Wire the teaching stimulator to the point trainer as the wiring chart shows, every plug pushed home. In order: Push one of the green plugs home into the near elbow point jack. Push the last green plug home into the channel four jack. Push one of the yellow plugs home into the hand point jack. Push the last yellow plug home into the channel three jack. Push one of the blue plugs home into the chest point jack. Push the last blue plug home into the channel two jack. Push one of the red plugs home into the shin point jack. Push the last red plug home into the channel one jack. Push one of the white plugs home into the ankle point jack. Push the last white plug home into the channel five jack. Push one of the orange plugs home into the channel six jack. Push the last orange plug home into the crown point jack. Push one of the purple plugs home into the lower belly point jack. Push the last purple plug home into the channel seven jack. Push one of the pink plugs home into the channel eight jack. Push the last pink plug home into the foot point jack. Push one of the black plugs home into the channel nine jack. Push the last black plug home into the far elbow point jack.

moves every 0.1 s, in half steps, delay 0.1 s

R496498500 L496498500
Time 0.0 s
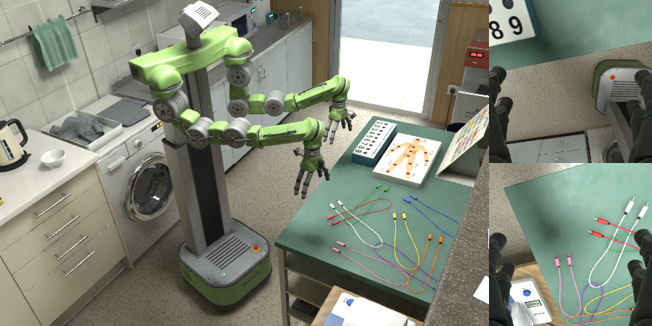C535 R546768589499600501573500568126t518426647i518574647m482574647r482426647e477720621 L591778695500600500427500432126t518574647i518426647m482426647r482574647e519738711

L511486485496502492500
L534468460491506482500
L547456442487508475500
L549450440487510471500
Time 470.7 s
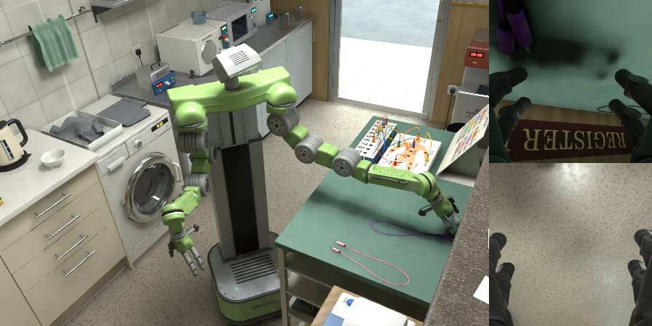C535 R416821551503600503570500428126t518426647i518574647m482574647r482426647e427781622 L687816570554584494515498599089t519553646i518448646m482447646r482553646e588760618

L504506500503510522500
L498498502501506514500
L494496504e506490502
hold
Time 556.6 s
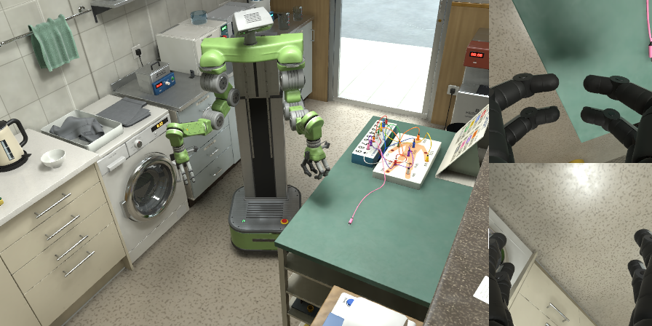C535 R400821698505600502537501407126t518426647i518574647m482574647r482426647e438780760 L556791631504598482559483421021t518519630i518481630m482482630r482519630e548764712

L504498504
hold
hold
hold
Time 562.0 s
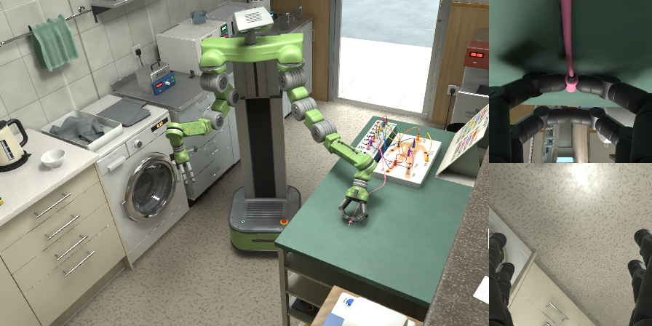C535 R401821698504600502537500407126t518426647i518574647m482574647r482426647e438780759 L585821589463570438586500449006t518512630i518489630m482494629r482505629e575774697

L498466502t501494497i500509495m500506497r500494496
L498458502t500495498i500507496m500505498r500495498
L500452502r500495497
L500466502
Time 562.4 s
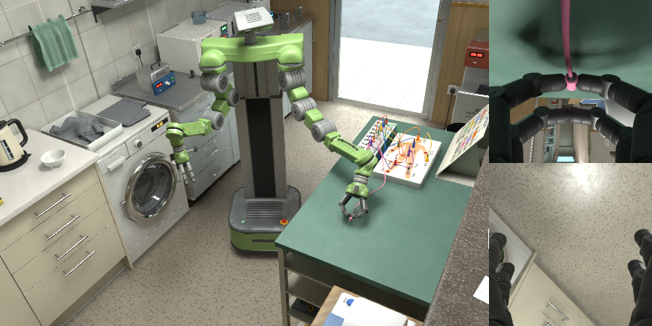C535 R401821698504600502537500407126t518426647i518574647m482574647r482426647e438780759 L585812589463569438586500449006t518512631i518489631m482494629r482506630e575772697

Li500508496
L498496502
hold
L500496504502500498500
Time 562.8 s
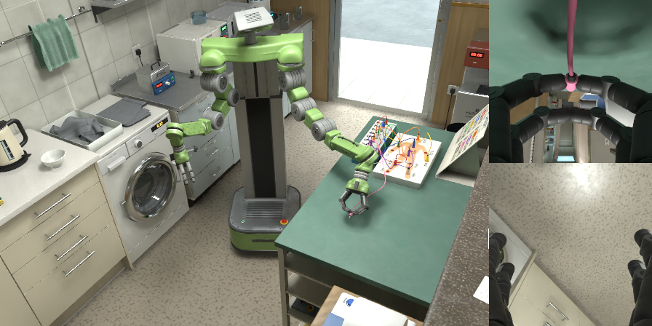C535 R401821698504600502537500407126t518426647i518574647m482574647r482426647e438780759 L585810589463570438586500449006t518511631i518489631m482494629r482506630e575771697

L503490510509500488500
L509484516517502479500
L519482527523502475500t500495497i500509495m500506497r500493496
L530482540527502473500
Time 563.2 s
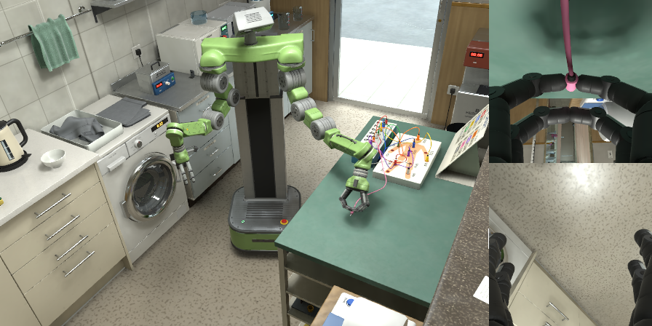C535 R401821698504600502537500407126t518426647i518574647m482574647r482426647e438780760 L588808592473580447585495448006t518511631i518489631m482494629r482506630e573767696

L538482550527504473500t500494496i500510494m500507496r500492495
L545482558527504473500t500493496i500512493m500509495r500491494
L551482567529504473500t501492495i500513492m500510494r500489493
L556484575529504473500t501491494i500515491m500512492r500488492
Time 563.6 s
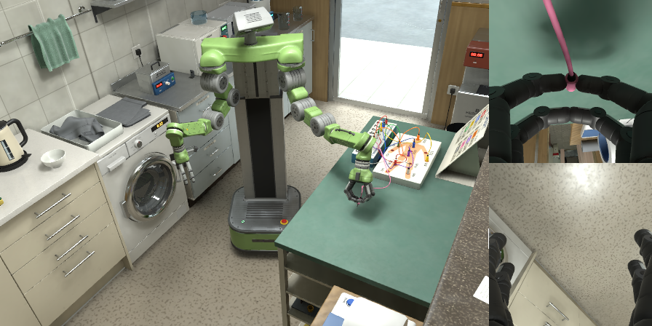C535 R401821698504600502537500407126t518426647i518574647m482574647r482426647e438780760 L598805605489593465582488444006t518511631i518489631m482494629r482505630e574763696

L562484579529504475500t500490494i500516490m500513492r500486491
L564484581531504476500
L564486583531504476500r500487491
L564490583531504478500
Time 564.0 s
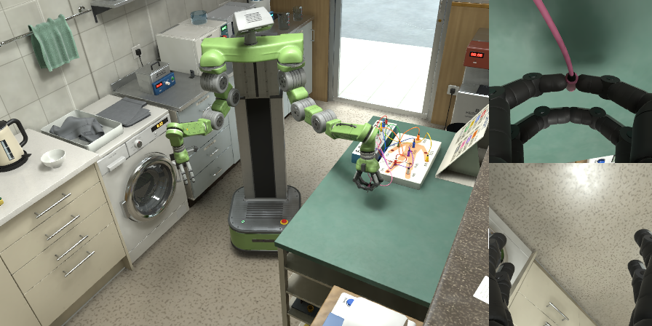C535 R401821698504600502537500407126t518426647i518574647m482574647r482426647e438780759 L613802623507599485578486439006t518511631i518489631m482495629r482505629e575760698

L566490583531504478500
L564492583531504478500
L562494581533504480500
L560496579533504480500
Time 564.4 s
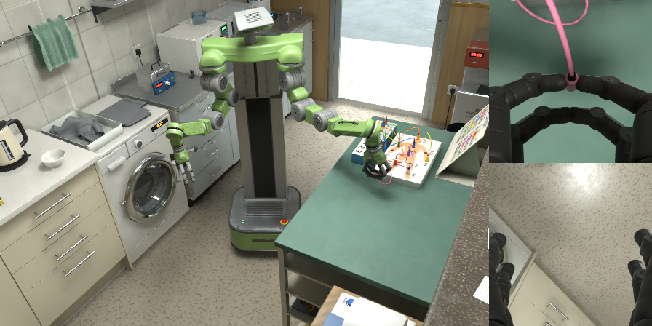C535 R401821698504600502537500407126t518426647i518574647m482574647r482426647e438780759 L630800643524597510573488433006t518511631i518489631m482495629r482505629e577760701

L556498573533506478500
L551502567533504478500
L543506558533504480500
L536510550533504480500
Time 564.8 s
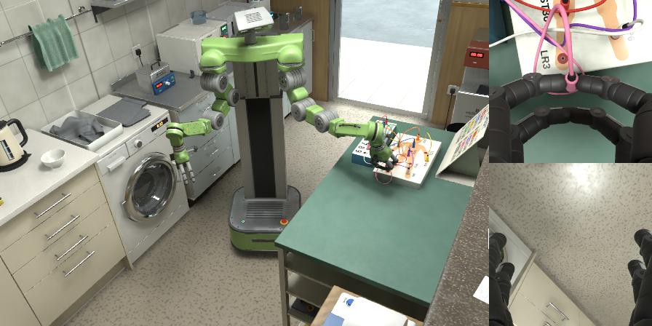C535 R401821698504600502537500407126t518426647i518574647m482574647r482426647e438780759 L640801655538588528570493429006t518511631i518489631m482495629r482505629e578764702

L528516539533502482500
L519518527531502484500
L507512514519502489500
hold
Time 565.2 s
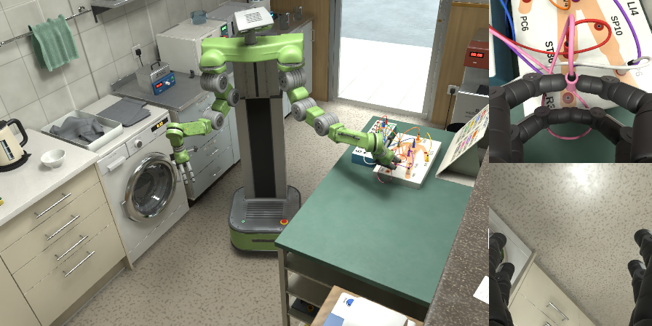C535 R401821698504600502537500407126t518426647i518574647m482574647r482426647e438780759 L645803661547576544568500427006t518511631i518489631m482495629r482505629e578767700

Lt501493496i500512493m500508495r500491495
Lt501496498i500508496m500505498r500495497
hold
hold
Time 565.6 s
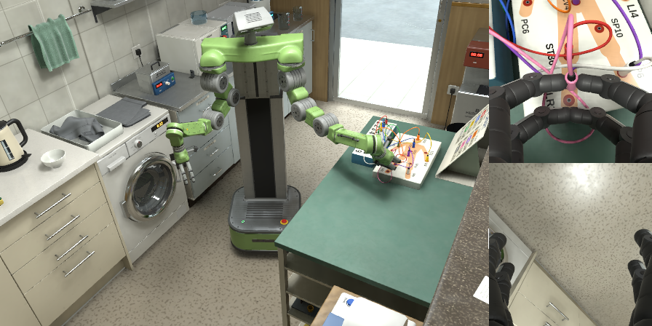C535 R401821698504600502537500407126t518426647i518574647m482574647r482426647e438780759 L645804661548576544568500427006t519512631i518489631m482494629r482506630e577767700

L500498502m500505497
L498502502i500506497m500504498r500495498
L492514502t499497498i500505497m500503498r500496498
L488522501m500502499r500497498
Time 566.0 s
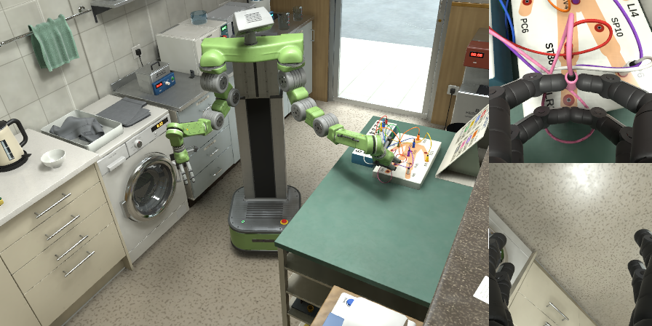C535 R401821698504600502537500407126t518426647i518574647m482574647r482426647e438780759 L644806661548576545568500427007t518512631i518489631m482494630r482506630e577768701

L490524501500502500500i500504498
L492520502t500498499m500502499r500498499
L496510502
hold
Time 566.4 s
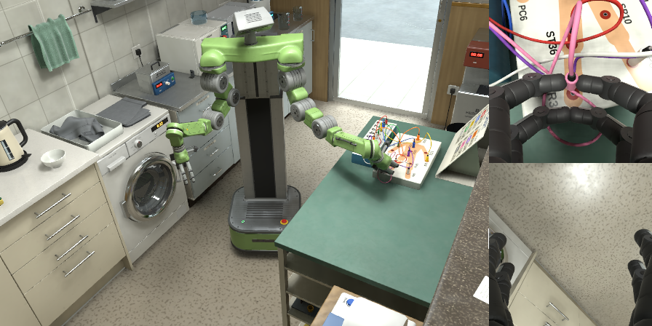C535 R401821698504600502537500407126t518426647i518574647m482574647r482426647e438780759 L643810661548576544568500426007t518512631i518489631m482493630r482506630e576770701

hold
L496496498
L492496496t500496497i500507496m500505497r500495497
L492500496t500495497m500506497r500494496
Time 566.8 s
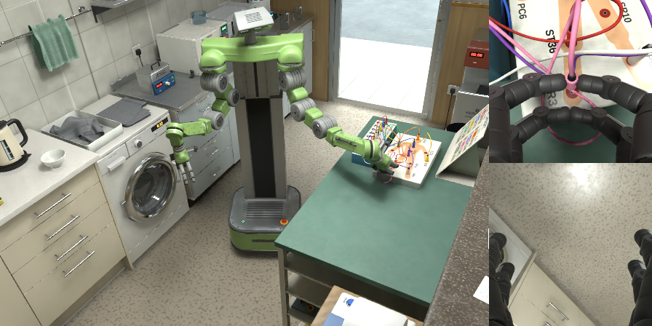C535 R401821698504600502537500407126t518426647i518574647m482574647r482426647e438780759 L642809660548576544568500426007t518512631i518489631m482493630r482506630e576770701

L494504498i500508496r500493496
L504504500m500506497
L512500505
L516496507
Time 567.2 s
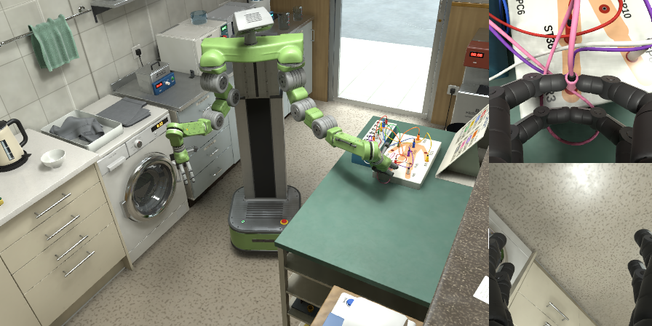C535 R401821698504600502537500407126t518426647i518574647m482574647r482426647e438780759 L644810660548576544568500426006t518512630i518489631m482494630r482506630e576770700

L518498507500500500500
L518498507
L514496507
L500492502
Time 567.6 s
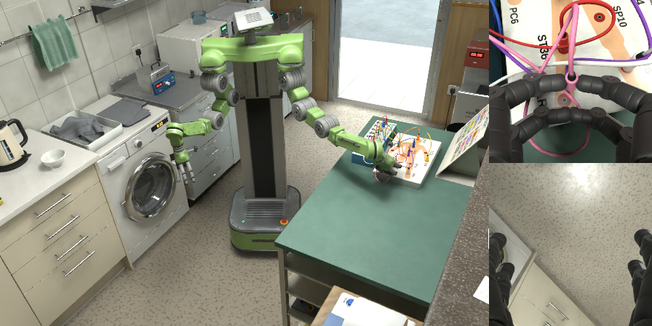C535 R401821698504600502537500407126t518426647i518574647m482574647r482426647e438780759 L647810661548576545568500426006t518512630i518489631m482494630r482506630e579769700

L486490499e494504500
L478492497e488506499
L476496497e488504499
L484500499e492502500
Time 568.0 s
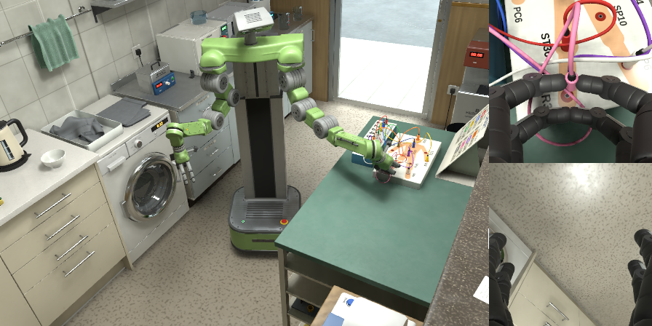C535 R401821698504600502537500407126t518426647i518574647m482574647r482426647e438780759 L643809660548576544568500426006t518512630i518489631m482494630r482506630e577770700

L494502502e498500498
Le500498498
hold
hold
L500500502
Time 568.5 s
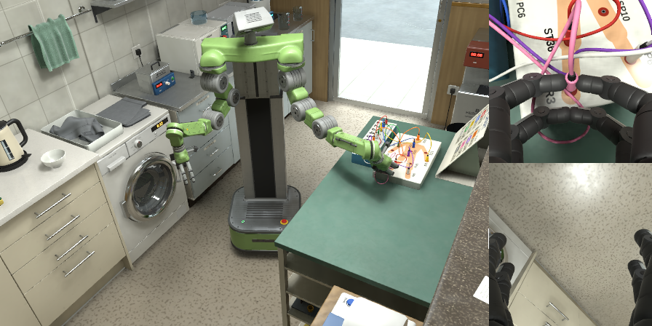C535 R401821698504600502537500407126t518426647i518574647m482574647r482426647e438780759 L643810660548576544568500426006t518512630i518489631m482494630r482506630e576770700

L498504504
L494502504
L488498503
L484498503
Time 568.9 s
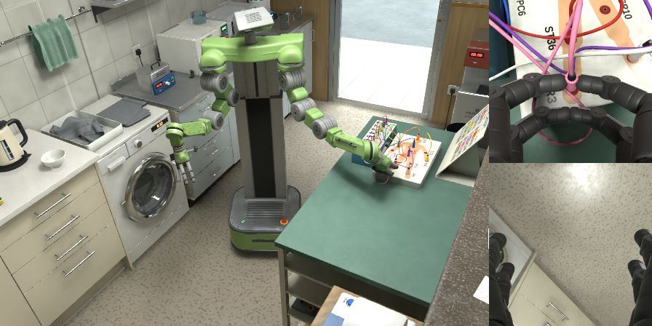C535 R401821698504600502537500407126t518426647i518574647m482574647r482426647e438780759 L642810660548576544568500426006t518512630i518489631m482494630r482506630e576771701

L482498501
L484498501
L486498503
L500494502
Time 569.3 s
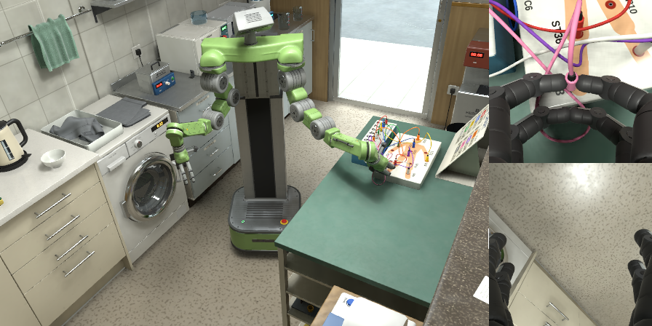C535 R401821698504600502537500407126t518426647i518574647m482574647r482426647e438780759 L638810660548576544568500426006t518512631i518489631m482494630r482506630e574772701

L514490503
L520492503
L520498501
L512498501
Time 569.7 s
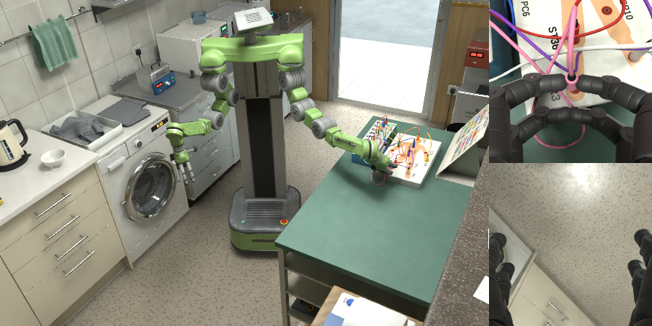C535 R401821698504600502537500407126t518426647i518574647m482574647r482426647e438780759 L643809660548575545568500426006t518512630i518489631m482494630r482506630e576770700

hold
hold
hold
L498502502i500507497m500505498r500495498
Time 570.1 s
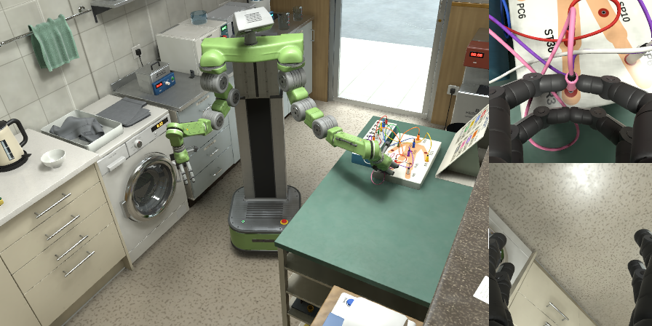C535 R401821698504600502537500407126t518426647i518574647m482574647r482426647e438780759 L643809660548576544568500426006t518512630i518489631m482494630r482506630e576770700

L496506502t500496498i500506497m500504498r500496498
L496508502i500505498m500503499
L498508502t500497499r500497499
L498504500494500506500i500504498m500502499
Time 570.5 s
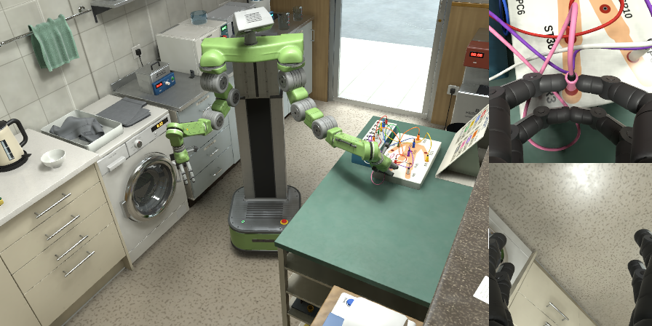C535 R401821698504600502537500407126t518426647i518574647m482574647r482426647e438780759 L642811660548576544568500426006t518512631i518489631m482494630r482506630e576770700

L496502500487500511500m500503499
L498500500485500515500i500505498r500496498
L498500500487500515500t500496498m500504498
L498500500492500510500t500497499m500503498r500497498
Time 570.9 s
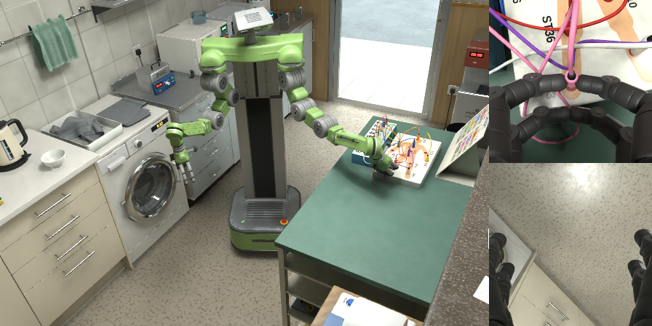C535 R401821698504600502537500407126t518426647i518574647m482574647r482426647e438780759 L642811659540584537568500426006t518511631i518489631m482493630r482506631e578770702

Li500504498
hold
Li500505498r500496498
Lt500495497i500507496m500506497r500494496
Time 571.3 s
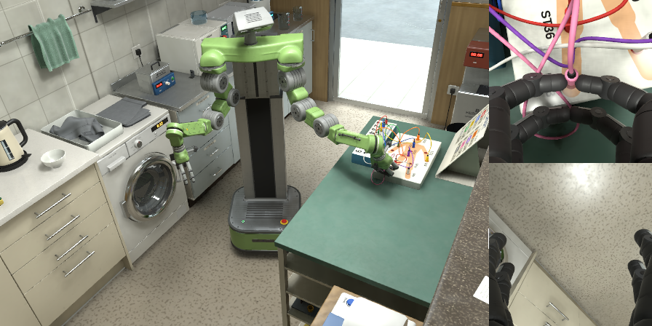C535 R401821698504600502537500407126t518426647i518574647m482574647r482426647e438780759 L642812659539585536568500426006t518511631i518489631m482493630r482506630e578769703

L498498502t500492495i500512493m500510494r500490493
L496498500
L498502500498500502500r500490494
L498504500496500504500
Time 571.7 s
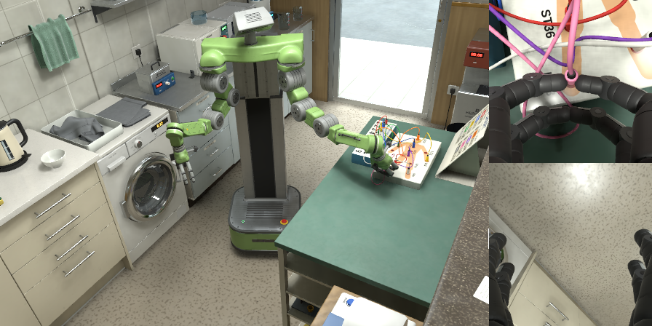C535 R401821698504600502537500407126t518426647i518574647m482574647r482426647e438780759 L641812659539585535568500426006t518511631i518489631m482494630r482506630e578769702

L498506502494500506500i500513492m500511493r500489493
L498508502494500506500t500490494i500515491m500513492r500487492
L500510502494500506500t500489493i500517489m500515490r500485490
L500510502496500506500t500487492i500520488m500517488r500482488
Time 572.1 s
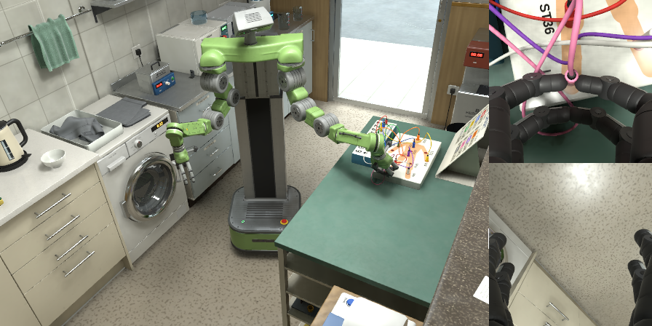C535 R400821698504600502537500407126t518426647i518574647m482574647r482426647e438780759 L641813659536588532568499426006t518511631i518489630m482494630r482505630e579770704

Lt501486491i500522486m500519486r500481486
L498506502t501484489i500524484m500521484r500479484
hold
L500506502500500502500
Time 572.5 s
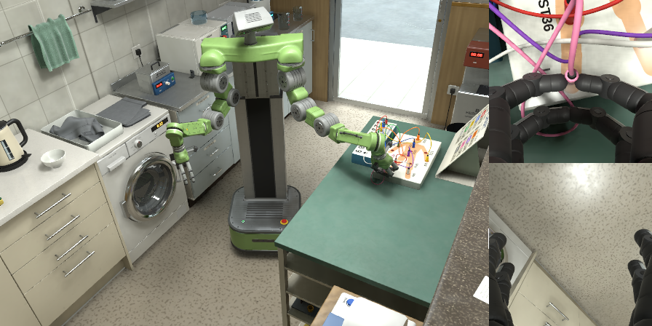C535 R400821698504600502537500407126t518426647i518574647m482574647r482426647e438780759 L641813658535589531568499427006t519511631i518489630m482494630r482505630e579769704

hold
L500504504
L500502504t499489492i500518489m500515489r500486489
L502496504498500504500t499498497i500505496m500501497r500499497
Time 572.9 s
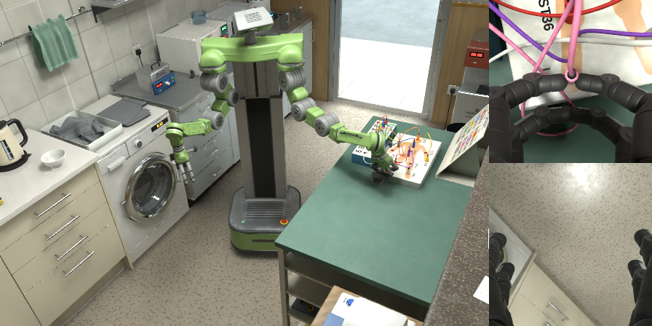C535 R400821698504600502537500407126t518426647i518574647m482574647r482426647e438780759 L641813658534589531568500426006t519511631i518489631m482494630r482505630e579769704

L502486506489500511500t500504500i500496500m500491501r500509501
L502476506481500519500t500505500i500494500m500490501r500510501
L504470506477500525500t500505501i500493501
L504472508477500525500i500496501
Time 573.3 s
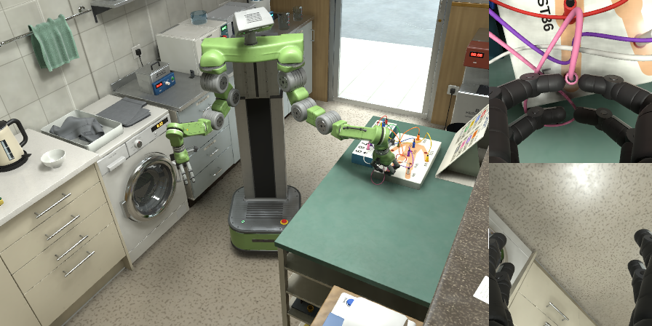C535 R401821698504600502537500407126t518426647i518574647m482574647r482426647e438780759 L641809659522595520568500426015t518516631i518485631m482486630r482514630e583766707

L502482504485498515500t500501500i500499500
Lr500501500
L498498500t500499500
Lt500496500i500503500m500503500r500497500
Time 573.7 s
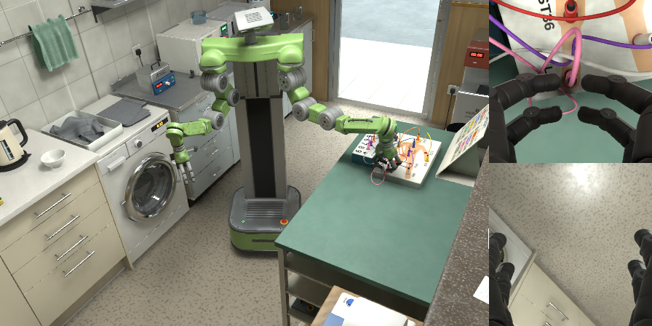C535 R401821698504600502537500407126t518426647i518574647m482574647r482426647e438780759 L641807659515598514568500427017t518517631i518483631m482484630r482516631e585764709

Lt500494500i500505500m500505500r500495500
L498496504i500505500
Lt500501500i500501500m500501500r500499500
Lt500497498i500506497m500506497r500494497
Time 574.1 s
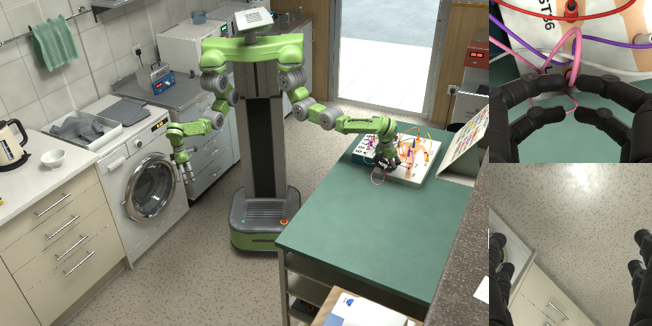C535 R401821698504600502537500407126t518426647i518574647m482574647r482426647e438780759 L641807659515598514568500427008t518512631i518488631m482488630r482511631e585764709

Lt500499500i500502500m500502500r500498500
Lt500497499i500505498m500505498r500495498
Lt500494496i500510495m500509495r500491495
L498500502t500494496m500509495r500491495
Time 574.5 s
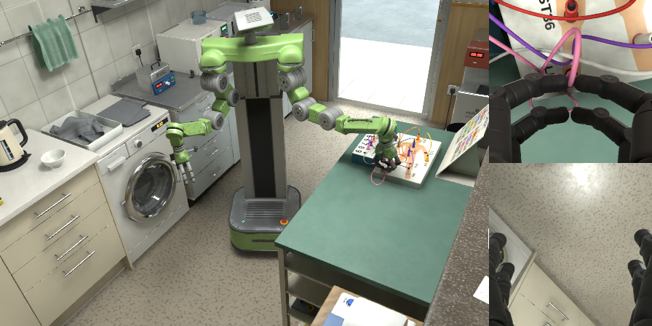C535 R401821698504600502537500407126t518426647i518574647m482574647r482426647e438780759 L641807659515598514568500427002t518510630i518491629m482493628r482506628e585764709

L498510502t500495498i500507497m500505498r500494498
L498522504t500497499i500506498m500503500r500497500
L496534504t500498499i500504499m500502500r500498500
L496540504t500498500i500504499m500501500r500499500
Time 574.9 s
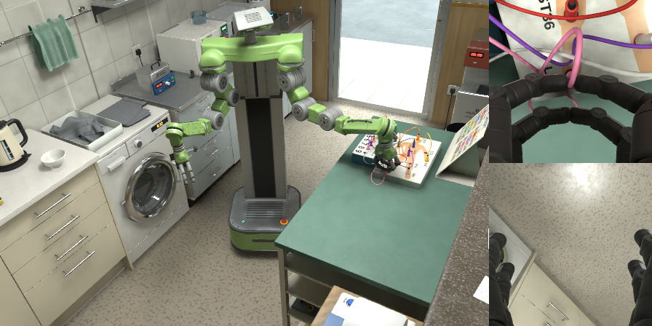C535 R400821698504600502537500407126t518426647i518574647m482574647r482426647e438780759 L641809659516598514568499427003t518510629i518491629m482493629r482506629e585766709

L498534504t500499501i500503500r500500499
Lt500498502
Lt500496501i500506500m500504498r500496498
Lt500495500i500507498m500505497r500494497
Li500508498m500505497
L498518504t500498501i500504500m500502499r500498499e500514504
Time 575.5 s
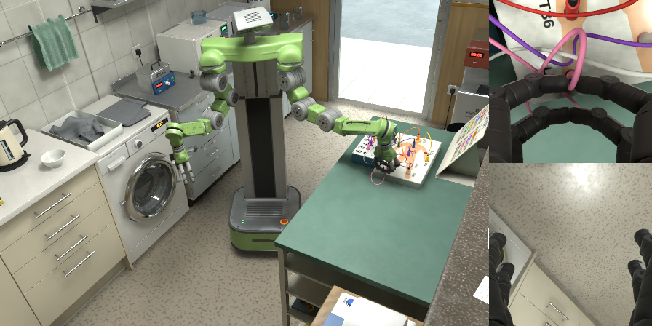C535 R400821698504600502537500407126t518426647i518574647m482574647r482426647e438780759 L641810659517598514568498427003t518510627i518491628m482494629r482506629e584766709

L498506504t500503503i500498502m500495501r500506501
L498494504t500506503i500493503m500490502r500510502
L498484504t500504503i500495502m500493501r500507501
L500474504t500508502i500491502m500491501r500509501
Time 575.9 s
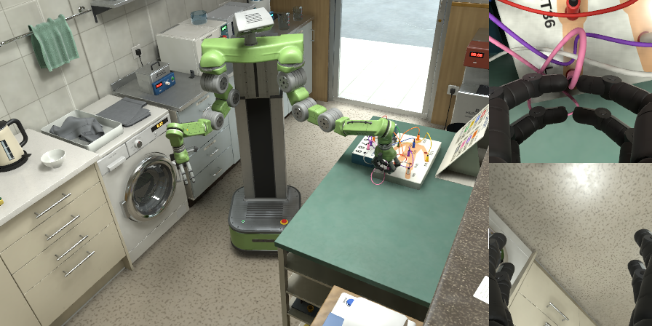C535 R401821698504600502537501407126t518426647i518574647m482574647r482426647e438781759 L641809659516598514568500427012t518515630i518487630m482487630r482513630e585766709

L500472504t500511501i500488500m500488500r500512500
L498474504t500515500i500484500m500484500r500516500
L498476502t500514502i500484502m500484502r500516502
L498486502m500489503r500511503
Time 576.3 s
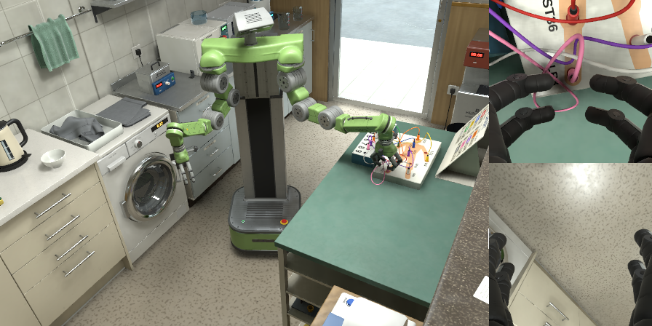C535 R401821698504600502537500407126t518426647i518574647m482574647r482426647e438780759 L641803659515598514568500427042t518529631i518471631m482472631r482528631e585762709

L498494502t500504501i500495501m500495501r500505501
L498492502t500504505i500493507m500493507r500507507
L498486502t500509513i500493513m500493513r500507513
L498484502t500513513i500487513m500487513r500513513
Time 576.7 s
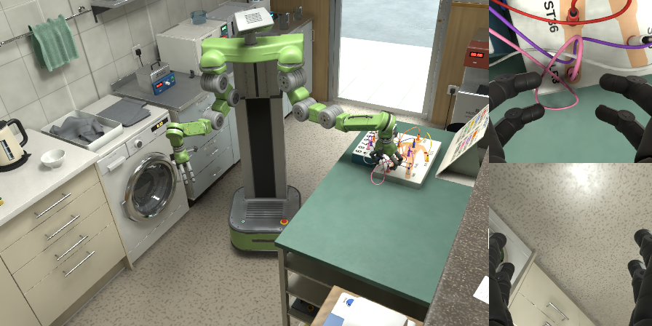C535 R401821698504600502537500407126t518426647i518574647m482574647r482426647e438780759 L641802659515598514568500427060t518537639i518461639m482461639r482539639e585761709

L498486502m500491507
L500486502
L500484502t500501500e500484500
L498484502t500501499e498486500
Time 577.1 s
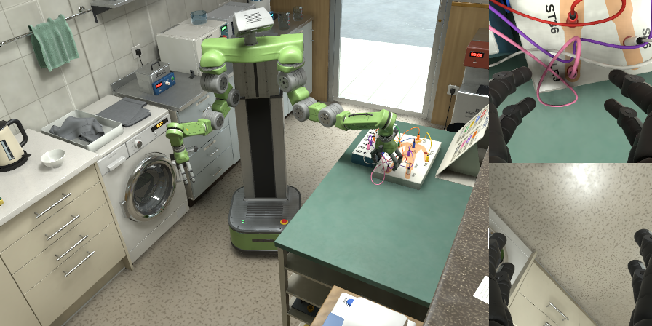C535 R401821698504600502537501407126t518426647i518574647m482574647r482426647e438780759 L641799659515598514568500427079t518547647i518452647m482453646r482548647e585758709

L498486504t500501500e498490498
Re500502500 L498486502t500501500e498486500
L498484502500500498500
L494480500511500489500
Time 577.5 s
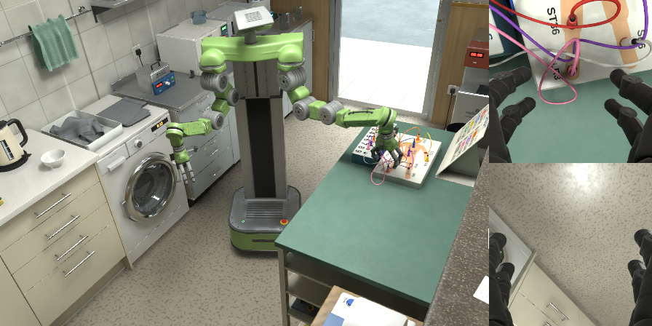C535 R401821698504600502537500407126t518426647i518574647m482574647r482426647e438780759 L641795660517597515568500427080t518548647i518452647m482452646r482548647e585756709

L490476496519500479500
L481478489523500475500
L467486484525500473500
L451492478523500475500
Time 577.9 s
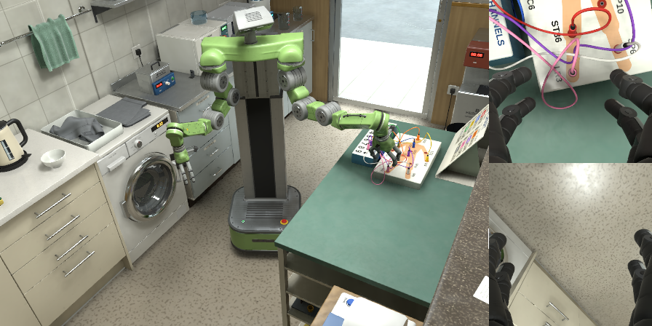C535 R401821698504600502537501407126t518426647i518574647m482574647r482426647e438780759 L638792657532590530568500427080t518548647i518452647m482452646r482548647e579755703

L439494471521500477500
L430496464517500481500
L430498464513500487500
L455500480
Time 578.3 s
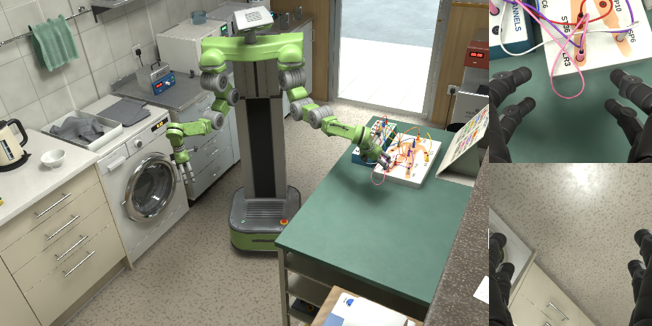C535 R401821698504600502537501407126t518426647i518574647m482574647r482426647e438780759 L623791650545579541568499427080t518548647i518452647m482452646r482548647e568753696

L486498497502500498500
hold
hold
L500498502
